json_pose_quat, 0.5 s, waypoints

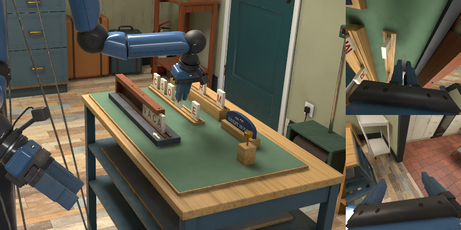R 402 -439 223, 80 12 -58, 34 -90 28, 94. L 371 431 114, -22 26 -94, -75 -67 -1, 11. Base. Camera 793 -1176 720, -25 89 -38, 96 29 4
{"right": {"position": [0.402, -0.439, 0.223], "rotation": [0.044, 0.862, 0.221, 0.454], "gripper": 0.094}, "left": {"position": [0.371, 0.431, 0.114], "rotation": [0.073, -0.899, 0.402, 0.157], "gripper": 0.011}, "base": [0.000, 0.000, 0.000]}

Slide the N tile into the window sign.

{"left": {"position": [0.411, 0.284, 0.122], "rotation": [0.070, -0.900, 0.401, 0.156], "gripper": 0.000}}
